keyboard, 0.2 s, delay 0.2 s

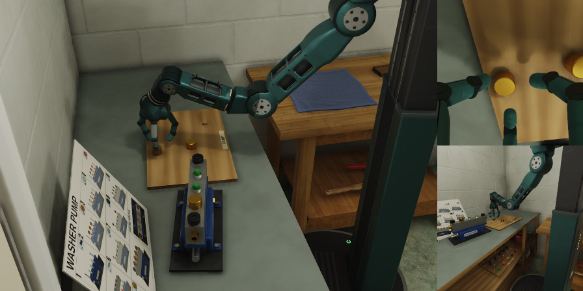R -206 874 1280, 0 100 0, 85 0 -52, 57, tips 0 -37 152, 32 18 152, -31 18 153. Base. Camera 934, -1 57 82, 100 2 0

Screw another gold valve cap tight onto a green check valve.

> f11 x14 thumb 0 3 0 index -2 -1 0 middle 3 -2 0
